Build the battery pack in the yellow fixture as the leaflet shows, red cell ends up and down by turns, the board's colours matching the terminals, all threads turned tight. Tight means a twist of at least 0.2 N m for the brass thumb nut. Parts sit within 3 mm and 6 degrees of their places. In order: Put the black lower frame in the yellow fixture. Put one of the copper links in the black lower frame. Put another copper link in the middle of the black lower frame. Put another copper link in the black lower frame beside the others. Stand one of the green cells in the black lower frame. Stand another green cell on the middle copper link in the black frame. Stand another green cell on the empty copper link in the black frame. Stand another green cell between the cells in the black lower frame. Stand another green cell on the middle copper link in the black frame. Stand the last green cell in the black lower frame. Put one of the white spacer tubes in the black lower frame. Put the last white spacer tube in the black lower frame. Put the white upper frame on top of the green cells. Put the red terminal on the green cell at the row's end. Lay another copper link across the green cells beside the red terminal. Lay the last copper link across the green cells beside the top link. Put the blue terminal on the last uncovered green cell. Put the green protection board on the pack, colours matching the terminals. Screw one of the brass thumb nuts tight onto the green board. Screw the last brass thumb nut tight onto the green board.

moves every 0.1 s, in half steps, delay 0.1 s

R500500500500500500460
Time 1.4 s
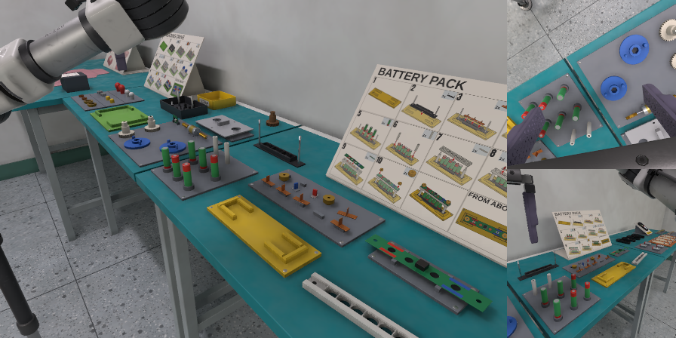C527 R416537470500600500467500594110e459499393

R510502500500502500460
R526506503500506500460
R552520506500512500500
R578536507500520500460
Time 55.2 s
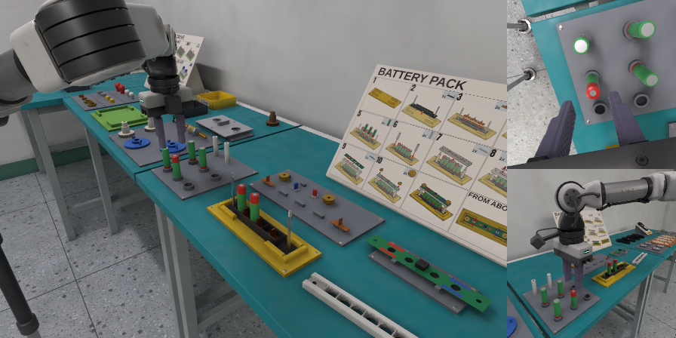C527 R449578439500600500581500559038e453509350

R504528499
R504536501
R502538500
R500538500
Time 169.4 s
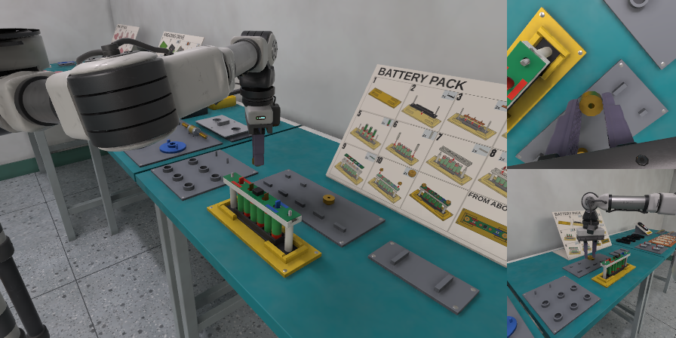C527 R499580418500600500485500599025e465522335

R471484469500432500500
R469482468500434500500
R469482468499440502500
R471484469499448502500
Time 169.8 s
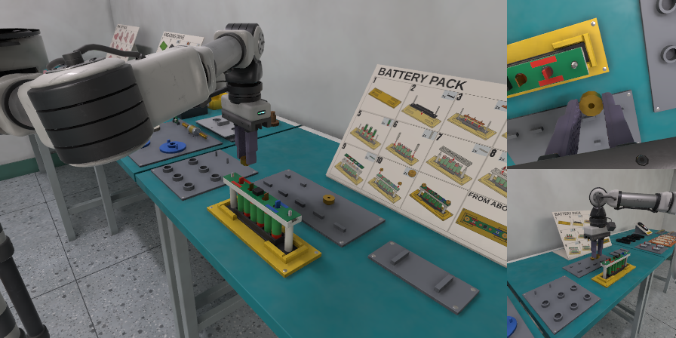C527 R493576411500600500439500579025e459523329

R475490474500462500500
R480496478500474500500
R489504487500486500500
R497506496
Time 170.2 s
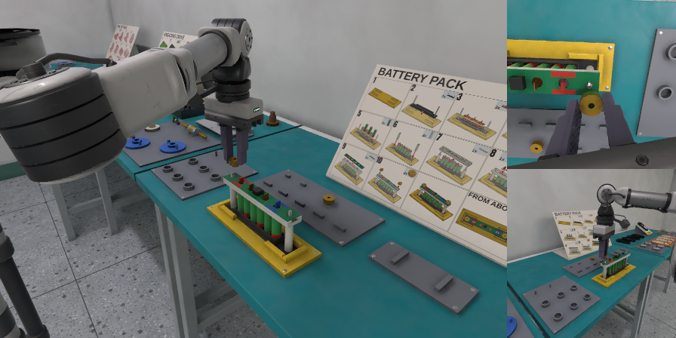C527 R488574406500600500421500561025e454524323

hold
hold
R500500500
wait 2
R498502499
R497502496
R497504496
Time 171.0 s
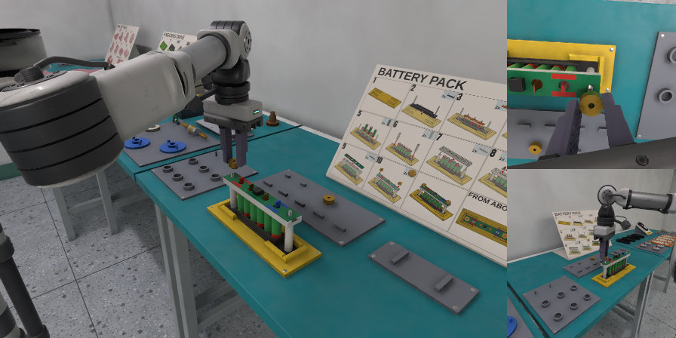C527 R488575406500600500420500561025e453525323

R497504496
R496504495
R496506495
R497508496
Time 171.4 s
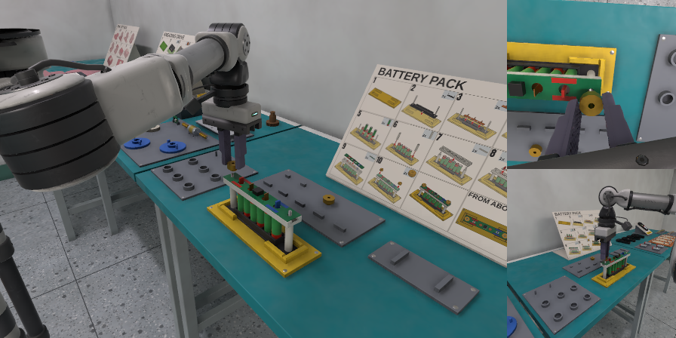C527 R487576405500600500420500561025e452526322

R499510497
R501510498
R500510500
R500508500
